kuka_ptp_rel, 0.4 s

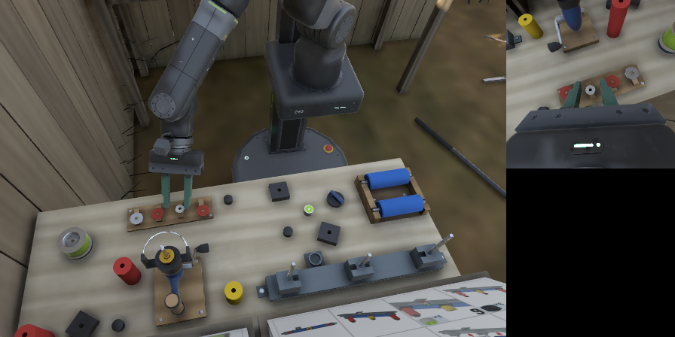R joints 52 46 85 62 29 89, 473 -431 48, 65 -15 -75, -22 -98 0, 35. Torso joints 469. Camera 868 -321 750, -55 9 -83, 14 99 1

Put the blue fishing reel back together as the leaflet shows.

PTP_REL {A1 0.06, A2 1.41, A3 0.07, A4 2.44, A5 -0.63, A6 -2.81}
